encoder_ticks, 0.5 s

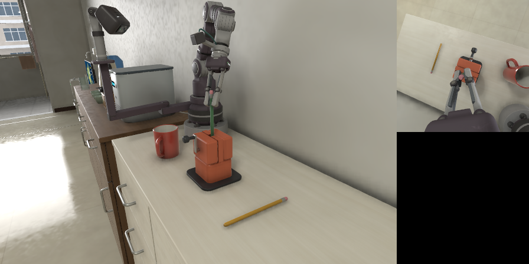R joints -3 20 -21 92 15 48 -153, 301 -148 212, 24 -38 -89, -84 -55 0, 7. Camera 822 -458 357, -83 43 -35, 47 88 -5
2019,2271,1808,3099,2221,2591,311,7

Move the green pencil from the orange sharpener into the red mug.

1981,2234,1725,2902,2301,2824,233,0
